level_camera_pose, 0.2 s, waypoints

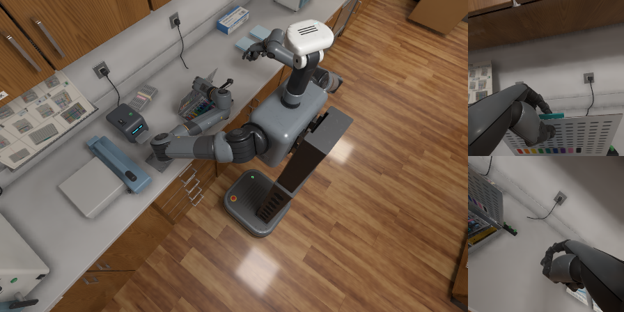R 152 947 1068, 0 100 0, -76 0 65, 0, tips 35 77 94, 29 110 121, 6 40 64, -13 37 60. L -129 906 850, -18 74 65, 87 43 -25, 7, tips 17 -30 123, 25 -62 124, 6 -44 75, -13 -40 67. Base. Camera 1121, 4 90 44, 100 -4 0
R538737517500600500424500565000t500500500i500500500m500500500r500500500 L468727463482574565587543475007t500500500i500500500m500500500r500500500 B500500500

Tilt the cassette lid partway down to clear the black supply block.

Rt500500501 L476733456479570568584549477006t500499500i500501500
